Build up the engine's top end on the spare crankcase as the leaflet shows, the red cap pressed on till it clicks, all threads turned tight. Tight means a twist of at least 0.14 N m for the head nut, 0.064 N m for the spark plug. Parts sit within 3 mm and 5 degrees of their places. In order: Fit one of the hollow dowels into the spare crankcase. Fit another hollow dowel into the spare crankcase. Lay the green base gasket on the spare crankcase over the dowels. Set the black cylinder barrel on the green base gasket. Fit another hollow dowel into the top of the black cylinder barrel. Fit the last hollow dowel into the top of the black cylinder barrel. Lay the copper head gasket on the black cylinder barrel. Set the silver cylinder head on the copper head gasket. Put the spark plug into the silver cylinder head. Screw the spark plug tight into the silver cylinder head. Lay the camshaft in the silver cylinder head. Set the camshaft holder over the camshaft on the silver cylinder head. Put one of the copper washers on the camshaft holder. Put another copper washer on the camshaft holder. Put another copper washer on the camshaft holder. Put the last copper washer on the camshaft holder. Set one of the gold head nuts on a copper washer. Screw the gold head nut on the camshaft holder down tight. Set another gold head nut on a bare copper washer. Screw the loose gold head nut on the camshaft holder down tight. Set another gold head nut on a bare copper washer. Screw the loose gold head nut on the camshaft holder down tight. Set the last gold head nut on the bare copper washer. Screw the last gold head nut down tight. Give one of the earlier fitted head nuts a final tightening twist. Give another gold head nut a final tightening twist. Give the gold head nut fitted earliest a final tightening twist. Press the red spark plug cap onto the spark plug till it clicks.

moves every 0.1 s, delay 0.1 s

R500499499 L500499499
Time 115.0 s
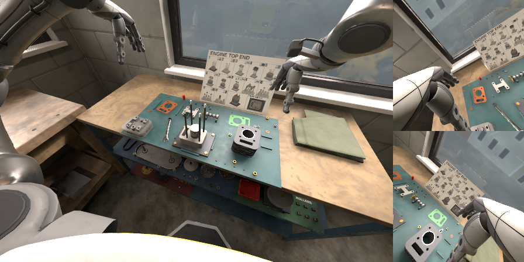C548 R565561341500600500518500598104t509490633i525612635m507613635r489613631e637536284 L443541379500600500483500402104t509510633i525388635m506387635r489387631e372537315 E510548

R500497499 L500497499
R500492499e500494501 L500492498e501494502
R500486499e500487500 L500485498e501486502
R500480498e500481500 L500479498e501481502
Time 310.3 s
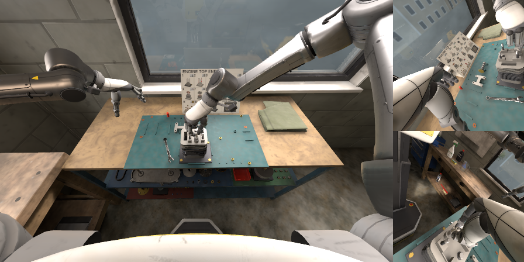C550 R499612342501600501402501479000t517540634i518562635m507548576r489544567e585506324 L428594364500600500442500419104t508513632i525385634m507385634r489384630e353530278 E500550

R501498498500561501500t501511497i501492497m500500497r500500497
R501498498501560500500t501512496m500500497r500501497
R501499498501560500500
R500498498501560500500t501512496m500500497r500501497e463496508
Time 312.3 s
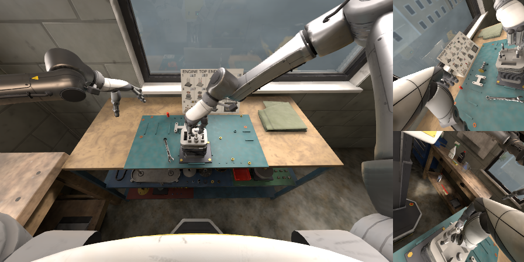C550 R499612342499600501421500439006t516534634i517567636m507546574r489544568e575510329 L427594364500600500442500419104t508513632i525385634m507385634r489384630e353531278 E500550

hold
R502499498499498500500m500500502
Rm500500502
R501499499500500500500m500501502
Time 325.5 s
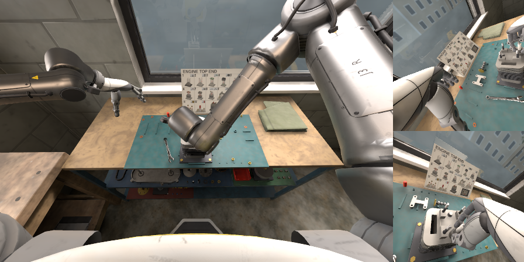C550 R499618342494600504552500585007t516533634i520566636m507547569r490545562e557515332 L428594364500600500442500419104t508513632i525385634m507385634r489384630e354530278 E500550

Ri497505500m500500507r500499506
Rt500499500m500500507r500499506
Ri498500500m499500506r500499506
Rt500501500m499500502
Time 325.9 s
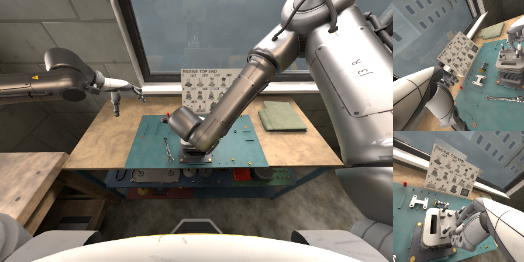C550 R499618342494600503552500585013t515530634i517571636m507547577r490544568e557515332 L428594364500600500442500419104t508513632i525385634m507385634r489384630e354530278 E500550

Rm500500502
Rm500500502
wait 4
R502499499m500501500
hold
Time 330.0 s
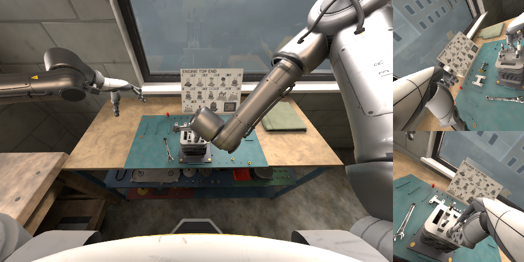C550 R500618342493600500510500600002t516537634i520563635m507549568r489547560e570515332 L427593364500600500442500419104t508513632i525385634m507385634r489384630e353530278 E500550

Rt500499500i500501500r500499500
hold
hold
Rt500501500i500500499
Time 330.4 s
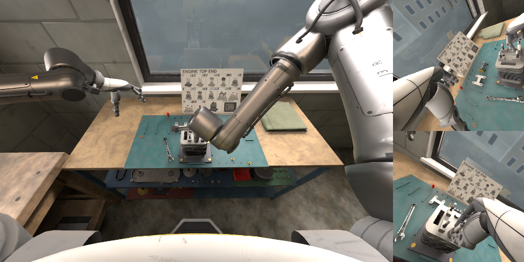C550 R500618342493600501510500600006t516534634i519565635m507549568r489546560e570515332 L428594364500600500442500419104t508513632i525385634m507385634r489384630e354530278 E500550

Rt500498500i500502500
Rt499497500i500504500
Rt499496499
Rm500499503r500499502
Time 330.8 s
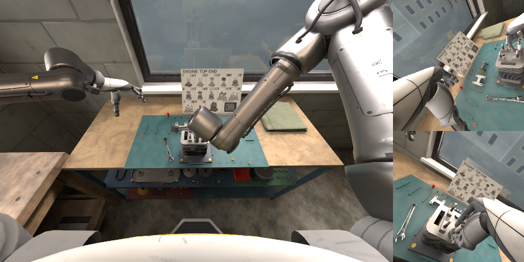C550 R500618342493600501510500600011t515532634i519569635m507549568r489546560e570515332 L428594364500600500442500419104t508513632i525385634m507385634r489384630e354530278 E500550

Rt500499500i498501500m500498507r500499506
Rm500498508r500499506
Ri498501500m500499508r500499506
Rm500500502r500499505
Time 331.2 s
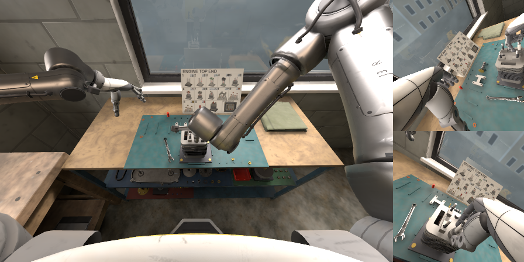C550 R500618342493600501510500599011t515531634i517570635m507546576r489545566e570515332 L428594364500600500442500419104t508513632i525385634m507385634r489384630e354530278 E500550

Ri499501500m500500502r500499505
R501498499i499500500m500500502
R501493499
R501487499e498487495
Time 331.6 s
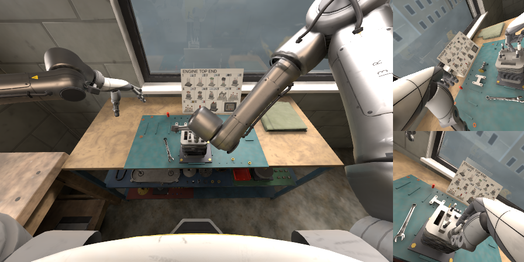C550 R500617342493600501510500599012t515531634i516571635m507546579r489544571e570514331 L428594364500600500442500419104t508513632i525385634m507385634r489384630e354530278 E500550

R501479498m500501501
R501473498m500501501
R501476499
R501483499
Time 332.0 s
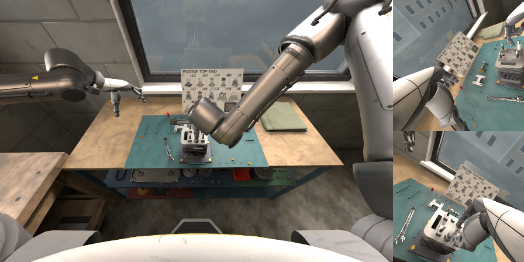C550 R500608342493600501510500600012t515531634i516571635m507547580r489544571e572506328 L428594364500600500442500419104t508513632i525385634m507385634r489384630e354531278 E500550

R501491499
R501496499
hold
hold
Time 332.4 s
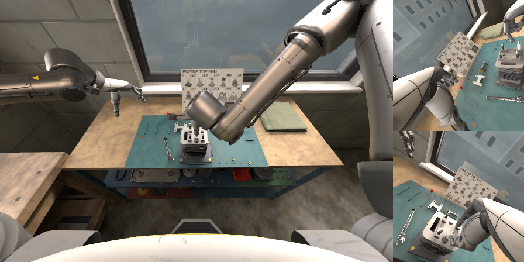C550 R500606342493600501510500599012t515531634i516571635m507547580r489544571e572504327 L428594364500600500442500419104t508513632i525385634m507385634r489384630e354531278 E500550

R502496505500496500500t500498500i500502500
R504493513501490499500t499495500i500505500
R508494526501480499500t499491500i500509500e529500493
R509499537501471500500t499489500i500511500e538507493
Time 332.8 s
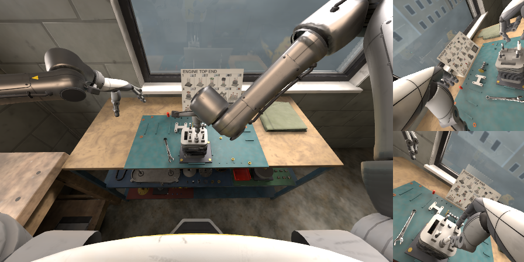C550 R501604348494600500495500600019t515526634i517575635m507547580r489544571e579503325 L428594364500600500442500419104t508513632i525385634m507385634r489384630e354531278 E500550

R509509544502465500500t498489500i500511500e538519497
R509521546502462500500t498489500i500511500e531528502
R508532545502462500500t498489500i500511500e521535507
R506538542503463501500t498489499i500511500e509538511
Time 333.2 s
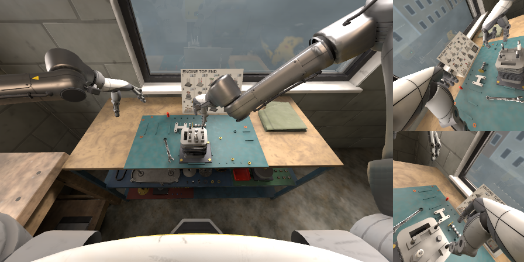C550 R503612367496600499445499583039t512513634i516589635m507547580r489544571e590512325 L428594364500600500442500419104t508513632i525385634m507385634r489384630e353531278 E500550

R505541538503464502500t498488499i500511500
R505542537502465502500t498489499i500511500
R506543537502466502500t498489500i500511500
R505542537503466502500t499490500i500510499
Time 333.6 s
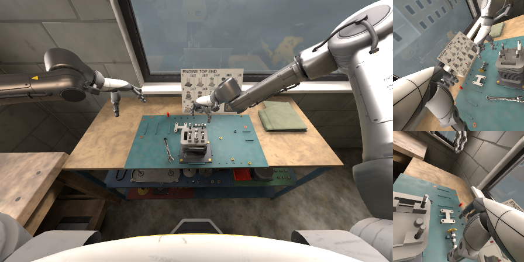C550 R505630383495600500411496544061t510499634i516604635m507547580r489544571e585527331 L428594364500600500442500419104t508513632i525385634m507385634r489384630e354530278 E500550

R504539534502469502500
R503533530502473502500
R503524521502480501500i500501500e474551507 Le501501503
R502515512501487501500e483544503
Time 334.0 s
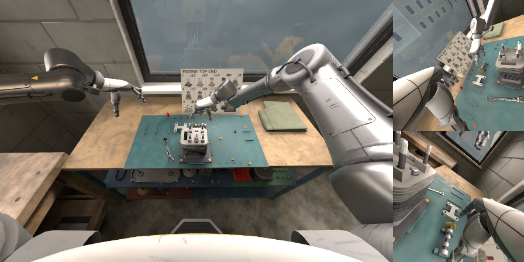C550 R506644396493600500400493505070t509492634i516610635m507547580r489544571e573547336 L428594363500600500442500419104t508513632i525385634m507385634r489384630e354530277 E500550

R503507505500494500500
hold
R501499499501500500500
hold
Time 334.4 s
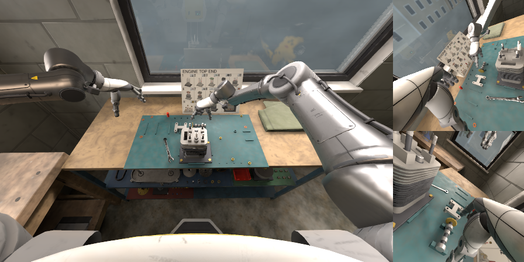C550 R506646398493600500400493500070t509492633i516610635m507547580r489544571e571553337 L428594364500600500442500419104t508513632i525385634m507385634r489384630e354530278 E500550

hold
R499504496e500511499
R498510494e499518500
R497518492
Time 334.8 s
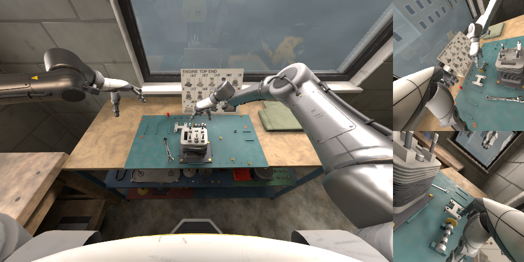C550 R506649397493600500400493500070t509492633i516610635m507547580r489544571e572556336 L428594364500600500442500419104t508513632i525385634m507385634r489384630e354530278 E500550

R496521492500499500500
R497520493
R499513497
R500507498
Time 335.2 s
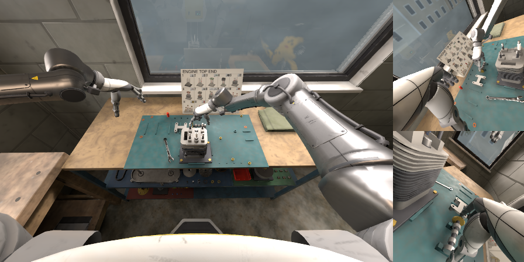C550 R504657395493600500400493499070t509492633i516610635m507547580r489544571e570562336 L428594364500600500442500419104t508513632i525385634m507385634r489384630e354530278 E500550

hold
hold
Rt501503500i500496500
Rt501506500i500492500
Rt502509500i500493500
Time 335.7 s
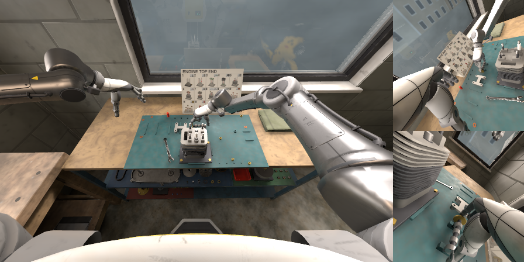C550 R504658395493600500400493499067t509494634i516607635m507547580r489544571e570563336 L428594364500600500442500419104t508513632i525385634m507385634r489384630e354530278 E500550

Rt501505500i500494500
Rt501505500i500498500
Rt500505501i500493501
Rt500514501i500485501m500500497r500500497
Rt501522501i501476501
Rt501524500i501475500m500500496r500500497
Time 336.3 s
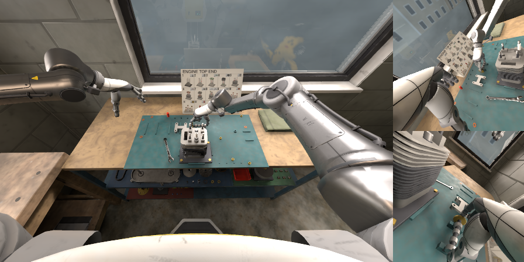C550 R504658395493600500400493499057t510500634i516600635m507547578r489544569e570563336 L428594364500600500442500419104t508513632i525385634m507385634r489384630e354530278 E500550

Rt501525500m500500497r500500497
Rt501525500m500500497r500500497
Rt501525500i501476500m500500497r500500497
Rt501525500m500500497r500500497
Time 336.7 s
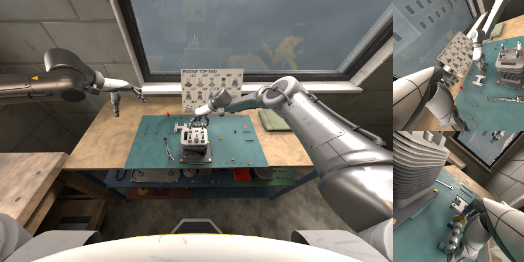C550 R504658395493600500400493499057t510501634i516600635m507547574r489544566e570563336 L428594364500600500442500419104t508513632i525385634m507385634r489384630e354530278 E500550

R501497498t501525500m500500497r500501497
R501491498t501525500m500500497r500501497
R501481498t501525500m500500497r500501497
R501468492t501525500m500500497r500501498
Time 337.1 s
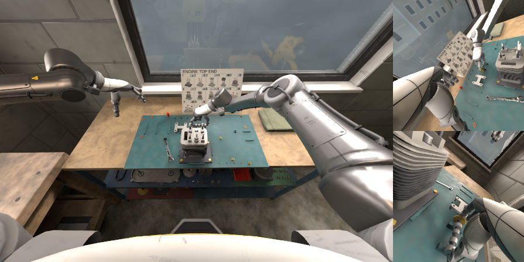C550 R504654395493600500400493499057t510501634i516600635m507547570r489545562e571560336 L428594363500600500442500419104t508513632i525385634m507385634r489384630e354530277 E500550

R500456485t501525500m500501498
R498448478t501525500m500501498r499502499
R497444473t501525500
R497443471499501501500t501525500
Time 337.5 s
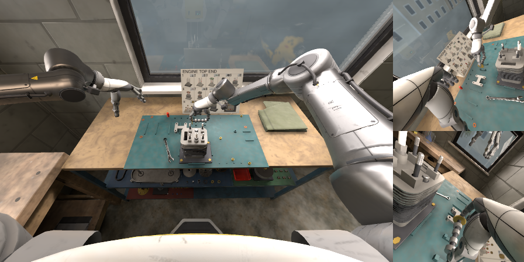C550 R503635387494600501400494499057t510501634i516600635m507548568r489547560e579539335 L428594363500600500442500419104t508513632i525385634m507385634r489384630e354530278 E500550

R496444469t501525500
R496446467t501525500
R496449463t500525500
R495455457t500525500
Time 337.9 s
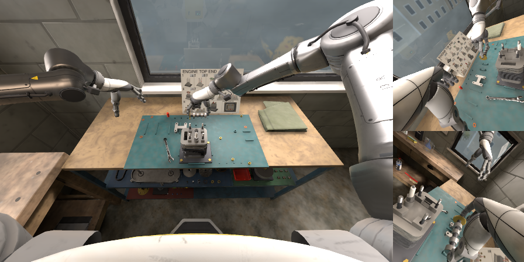C550 R501612374493600501400493500057t510501634i516600635m507548567r488547560e586519329 L428594364500600500442500419104t508513632i525385634m507385634r489384630e354530278 E500550

R494462451499500500500t500525500
R493473449t500525500
R494484452t500525500
R496497465t500525500
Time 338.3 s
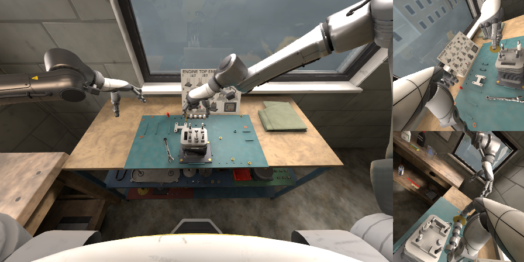C550 R498601354493600501400493500057t510500634i517600635m507548567r488547560e590505322 L428594364500600500442500419104t508513632i525385634m507385634r489384630e354530278 E500550

R499505481t500525500
R500506493t500525500
Rt500525500
R501499498t500525500
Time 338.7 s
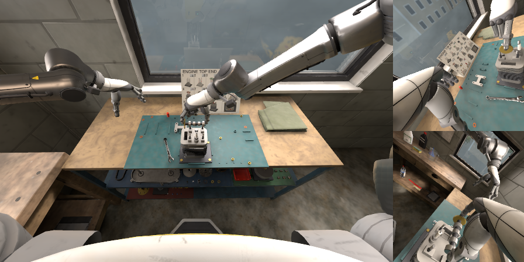C550 R497603349493600500400493500057t510500634i517600635m507548567r488547560e591506322 L428594364500600500442500419104t508513632i525385634m507385634r489384630e354530278 E500550

Rt500525500
Rt500525500
Rt500525500
R501500499500501501500t500525500
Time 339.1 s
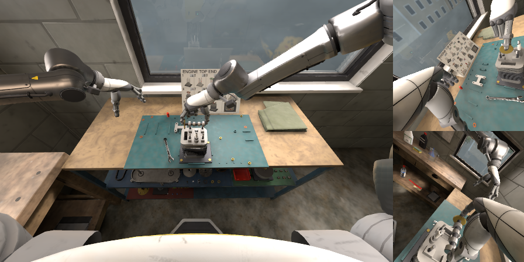C550 R497603349493600500400493500057t510500634i517600635m507548567r488547560e591506322 L428594364500600500442500419104t508513632i525385634m507385634r489384630e354530278 E500550

R501504499500502501500t500525500
R501509499t500525500
R501514498501501500500t500525500
R501518498t500525500
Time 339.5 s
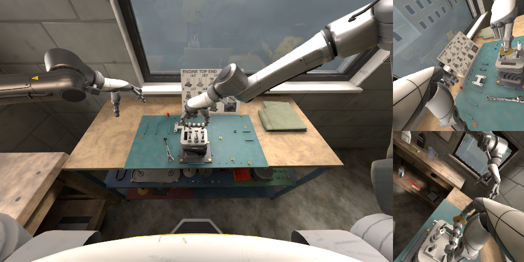C550 R497607349492600500400492502057t510500634i517600635m507548567r488547560e592509323 L428594364500600500442500419104t508513632i525385634m507385634r489384630e354530278 E500550

R501520499t500525500
R501519499t500525500
R501516499t500525500
R501510498t500525500
